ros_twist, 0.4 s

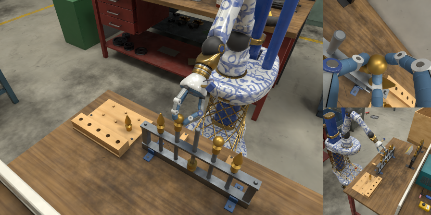R 628 -2 252, 79 -3 -61, 14 -96 24, 27, tips 0 -22 146, 19 12 146, -17 10 146. Base. Camera 1081 213 777, -61 -38 -69, -53 85 0

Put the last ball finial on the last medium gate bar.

twist: {linear: {x: 0.000, y: 0.000, z: -0.021}, angular: {x: 0.02, y: 0.01, z: 0.00}}
gripper: {position: 0.012}
thumb: {thumb_x: 0.000, thumb_y: 0.000, thumb_z: 0.000}
index: {index_x: 0.000, index_y: 0.000, index_z: 0.000}
middle: {middle_x: 0.000, middle_y: 0.000, middle_z: 0.000}
cmd_vel: {linear: {x: 0.000, y: 0.000}, angular: {z: 0.000}}
